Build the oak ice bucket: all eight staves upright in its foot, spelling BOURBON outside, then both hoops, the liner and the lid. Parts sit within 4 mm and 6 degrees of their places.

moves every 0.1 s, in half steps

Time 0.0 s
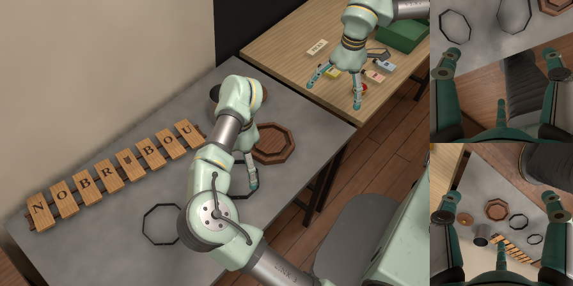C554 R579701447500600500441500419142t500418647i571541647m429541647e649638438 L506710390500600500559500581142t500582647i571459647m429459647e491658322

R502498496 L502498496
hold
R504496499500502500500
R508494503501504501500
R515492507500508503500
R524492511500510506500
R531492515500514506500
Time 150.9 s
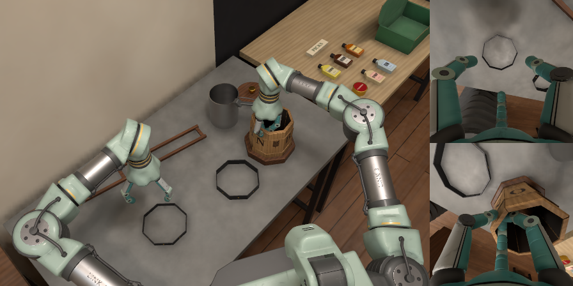C554 R529751447497600496560506580004t500485646i507505644m495505646e583687401 L445739386501600501493499600091t500554647i546473647m454473647e405687328

Rt500499500i501500500m499500500 L547526538512450481500i490506500m510506500
R503498497t500498500i502501500m498501500 L564536553515432475500t500491500i490506500m510506500
R503482497t500497500i503501500m497501500 L577546567516416465500t500489500i489506500m510506500
R503458497t500496500i504502500m495502500 L586550573515406458500t500488500i489506500m511506500
R502426496500506500500t500486499i513507501m482509500 L591552576513402452500t500488500i489506500m511506500
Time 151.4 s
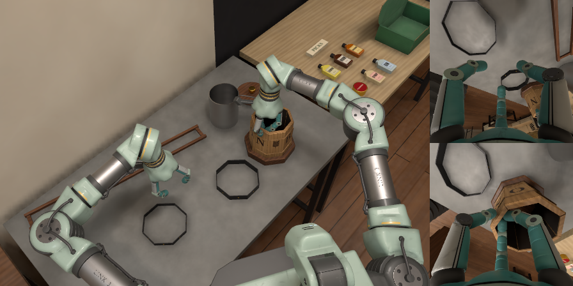C554 R529747447497600495560506580013t500480647i511507645m491507646e582686401 L460748400518597516443497582055t500537647i530483647m469482647e406700334

R503408492500516500500t500489500i513507502m484508501 L591554576508402448500t500489500i495503500m505502500
R505416485497546503500t500494500i511506502 L591554576504406444500t500494500i495503500m505503500
R505440479496576504500 L590556575502408441500t500498499i497502499m503502499
R506472475493602507500m498500500 L583562570499418443500t500494497i489506496m511506496
R508496473491612508500i502500500 L571568557497432450500t500499500i499500500m501501500
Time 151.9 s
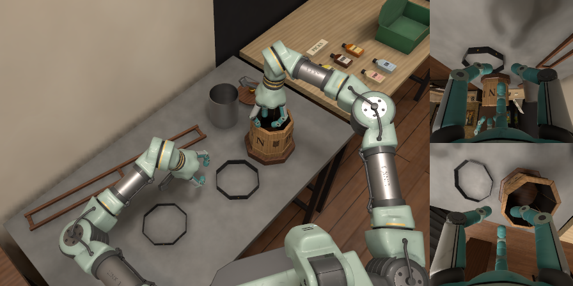C554 R529734444492600495588509546039t500472647i523514647m477514647e585679399 L479760416538585536409528531034t500527645i521488645m479488645e413723341

R506510472491616508500m499500500 L546566537499456467500
R508516470488618508500i501500500 L524554516500478483500m496498502
R506516469487618507500 L507532504
R506516469484618507500 L500514497501498499500
R505514470483618508500 L500502497
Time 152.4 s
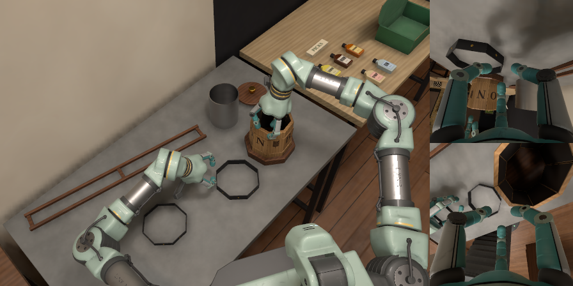C554 R530738439484599497592514463040t500472647i524514647m476514647e597682399 L483769420542581542409538517040t500528647i524486647m476486647e417736341

R504514472481618509500
R506512472479618509500
R506510472477616511500
R506510472474616511500
R505510470473614512500
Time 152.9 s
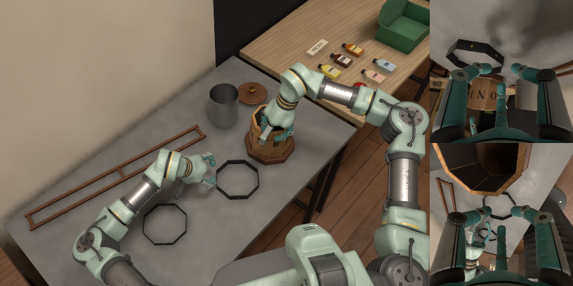C554 R531741433475597500531508405040t500472647i524514647m476514647e607688398 L483769420541581542409538517040t500528647i524486647m476486647e417736340

R504508472471614513500
R505510470469614513500
R505508470466614513500
R506510472463614513500
R505508473463612513500
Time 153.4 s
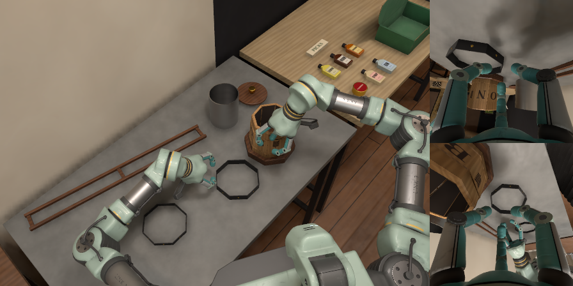C554 R532743428466594502452484414040t500472647i524514647m476514647e615695397 L483769420541581542409538517040t500528647i524486647m476486647e417736340

R504512472461612515500
R505520470460610516500
R505530470460608516500
R505554476464596515500
R503576480471578511500
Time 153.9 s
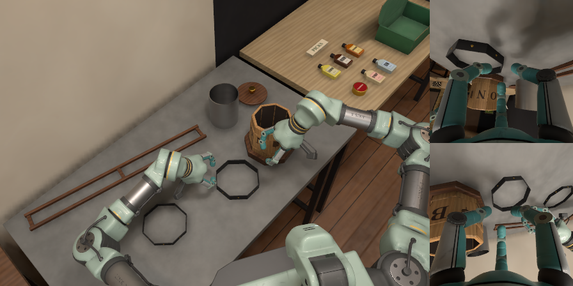C554 R533750423459591506411461477040t500472647i524514647m476514647e622704395 L483769420541581542409538517040t500528647i524486647m476486647e417736340

R502594487481550507500
R500596492
R502586496
R500568497
R500540497
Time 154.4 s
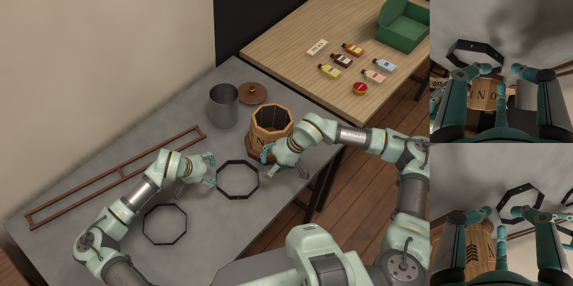C554 R533768422458590507409458494040t500472647i524514647m476514647e624716394 L483769420541581542409538517040t500528647i524486647m476486647e417736341

hold
hold
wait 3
R499496499 L499498499
L497498497
hold
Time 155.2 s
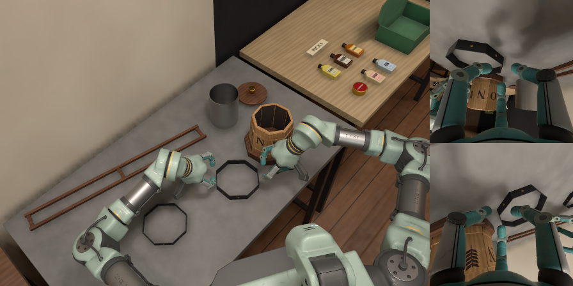C554 R533770422458590507409458494040t500472647i524514647m476514647e624718394 L483769420541581542409537517040t500528647i524486647m476486647e417736340

hold
hold
Lt500499500
Lt500490501i499500502m501501502
Lt500473500i496500506m502501506
Lt500455493i491501508m507504507
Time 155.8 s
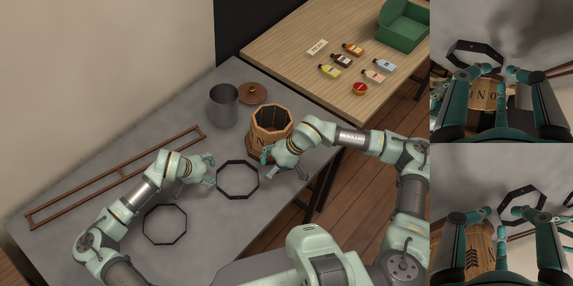C554 R532770422458590507409458494040t500472647i524514647m476514647e624718394 L483769420541581542409538517033t500518648i524485649m476486649e416736340

Lt500452485i493500507m508505506
Lt500465485i492502502m508505503
Li495502500
Lt500495496i495502499
Lt500501500i496503497m504502496
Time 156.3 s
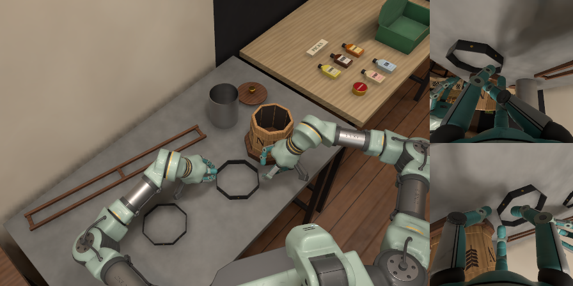C554 R532770422458590507409458494040t500472647i524514647m476514647e624718394 L483769420541581542409538517029t500469633i514487655m484491655e416736340

Lt500516510i495505486m505503484
Lt500525514i498506468m504502467
Lt500522510i506501459m496497459
Lt500518507i508497467m493495472
Lt500515507
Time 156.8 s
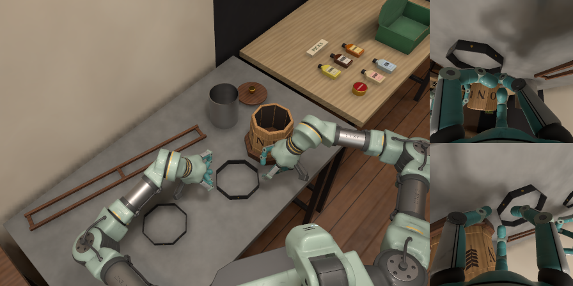C554 R533770422458590507409458494040t500472647i524514647m476514647e624718394 L483769420541581542409538517009t500494645i515492612m486492614e416736340

Lt500509503i503497496m497497496
Lt500504501i501499498m498498497
Rt500501500 Lm498499496
Rt500505501i498500502m501499502
Rt500527500i497501506m502498506
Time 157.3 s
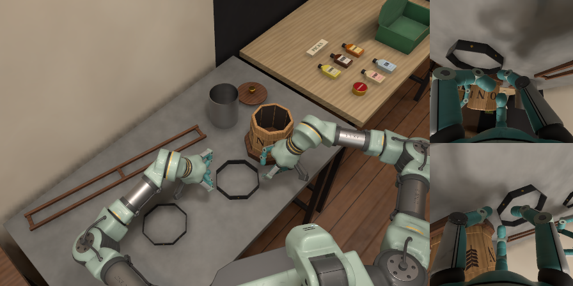C554 R533770422458590507409458494038t500475647i524514648m476514648e624718394 L483769420541581542409538517009t500500647i516491609m483490608e416736340

Rt500546493i491499507m507495507
Rt500552484i490498506m509494506
Rt500537483m508495503
Ri494498501
Rt500504497
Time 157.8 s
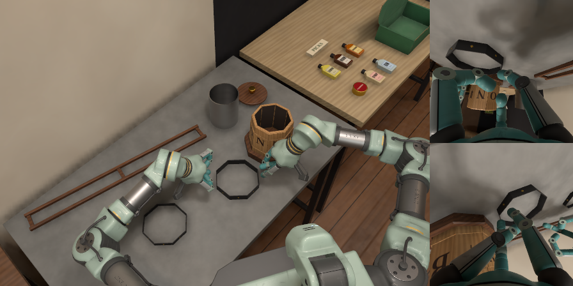C554 R533770422458590507409458494030t500531632i515513655m483509656e624718394 L483769420541581542409538517009t500500647i516491609m483490608e416736340

Rt500496503i496497496m504498496
Rt500488508i492493484m505497485
Rt500477512i498495467m502500466
Rt500477511i507500460m496503462
Rt500481509i510504469m493505471
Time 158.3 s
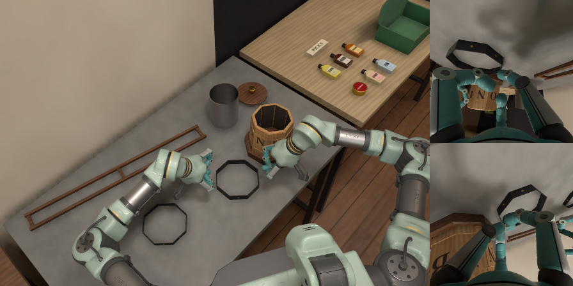C554 R532770422458590507409458494015t500516640i515505623m485506623e624718394 L483769420541581542409538517009t500500647i516491609m483490608e416736340

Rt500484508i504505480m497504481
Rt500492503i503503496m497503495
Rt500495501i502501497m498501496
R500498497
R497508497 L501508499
